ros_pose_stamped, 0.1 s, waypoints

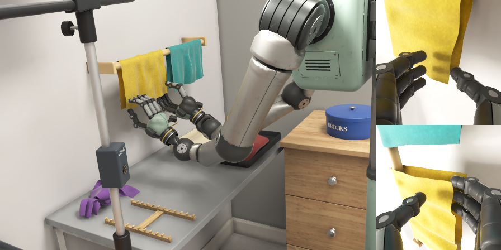R 700 -115 1045, 82 0 58, 58 2 -82, 36, tips 0 -28 145, 23 26 146, 0 26 146, -23 26 146. L 696 74 1037, 82 1 58, 58 1 -82, 35, tips 0 27 145, 23 -26 147, 0 -26 146, -23 -26 146. Base. Camera -245 1092 1393, 55 -78 -31, -83 -55 -9
right_pose: {position: {x: 0.6996, y: -0.1152, z: 1.0455}, orientation: {x: -0.321, y: 0.329, z: -0.621, w: 0.635}}
right_gripper: {position: 0.0362}
right_thumb: {thumb_x: 0.0000, thumb_y: -0.0276, thumb_z: 0.1451}
right_index: {index_x: 0.0230, index_y: 0.0259, index_z: 0.1464}
right_middle: {middle_x: 0.0000, middle_y: 0.0263, middle_z: 0.1463}
right_ring: {ring_x: -0.0230, ring_y: 0.0261, ring_z: 0.1464}
left_pose: {position: {x: 0.6955, y: 0.0743, z: 1.0369}, orientation: {x: -0.327, y: 0.323, z: -0.621, w: 0.635}}
left_gripper: {position: 0.0352}
left_thumb: {thumb_x: 0.0000, thumb_y: 0.0271, thumb_z: 0.1448}
left_index: {index_x: 0.0230, index_y: -0.0259, index_z: 0.1471}
left_middle: {middle_x: 0.0000, middle_y: -0.0258, middle_z: 0.1461}
left_ring: {ring_x: -0.0230, ring_y: -0.0259, ring_z: 0.1462}
base: {forward: 0.0000, left: 0.0000, turn_left: 0.000}

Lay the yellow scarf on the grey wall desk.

right_pose: {position: {x: 0.6996, y: -0.1152, z: 1.0455}, orientation: {x: -0.325, y: 0.328, z: -0.621, w: 0.633}}
right_gripper: {position: 0.0356}
right_thumb: {thumb_x: 0.0000, thumb_y: -0.0275, thumb_z: 0.1452}
right_index: {index_x: 0.0230, index_y: 0.0257, index_z: 0.1459}
right_middle: {middle_x: 0.0000, middle_y: 0.0264, middle_z: 0.1462}
right_ring: {ring_x: -0.0230, ring_y: 0.0262, ring_z: 0.1463}
left_pose: {position: {x: 0.6955, y: 0.0743, z: 1.0389}, orientation: {x: -0.332, y: 0.324, z: -0.621, w: 0.632}}
left_gripper: {position: 0.0358}
left_thumb: {thumb_x: 0.0000, thumb_y: 0.0276, thumb_z: 0.1449}
left_index: {index_x: 0.0230, index_y: -0.0258, index_z: 0.1471}
left_middle: {middle_x: 0.0000, middle_y: -0.0261, middle_z: 0.1462}
left_ring: {ring_x: -0.0230, ring_y: -0.0260, ring_z: 0.1461}
base: {forward: -0.0006, left: 0.0000, turn_left: 0.000}
